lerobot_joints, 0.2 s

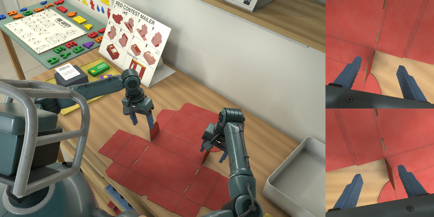R joints 71 31 -63 70 78 -93 32, 573 -192 93, 1 19 -98, -3 98 19, 66. L joints 75 23 -70 70 80 -90 46, 565 103 95, 1 -20 -98, -4 98 -20, 66. Torso joints 339. Base. Camera -129 -415 997, 62 38 -69, 52 -85 0
{"right_j1.pos": 70.9, "right_j2.pos": 31.4, "right_j3.pos": -62.5, "right_j4.pos": 69.9, "right_j5.pos": 77.6, "right_j6.pos": -93.4, "right_j7.pos": 32.2, "right_grip.pos": 60, "left_j1.pos": 74.7, "left_j2.pos": 23.4, "left_j3.pos": -70.1, "left_j4.pos": 70.5, "left_j5.pos": 79.8, "left_j6.pos": -89.6, "left_j7.pos": 46.1, "left_grip.pos": 60, "t1.pos": 339.5, "forward.pos": 0.0, "left.pos": 0.0, "turn_left.pos": 0.0}

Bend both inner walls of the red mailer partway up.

{"right_j1.pos": 69.4, "right_j2.pos": 39.0, "right_j3.pos": -64.0, "right_j4.pos": 77.7, "right_j5.pos": 78.6, "right_j6.pos": -93.6, "right_j7.pos": 32.9, "right_grip.pos": 60, "left_j1.pos": 73.6, "left_j2.pos": 31.3, "left_j3.pos": -71.8, "left_j4.pos": 80.6, "left_j5.pos": 80.4, "left_j6.pos": -90.5, "left_j7.pos": 48.7, "left_grip.pos": 60, "t1.pos": 339.0, "forward.pos": 0.2, "left.pos": 0.0, "turn_left.pos": 0.0}
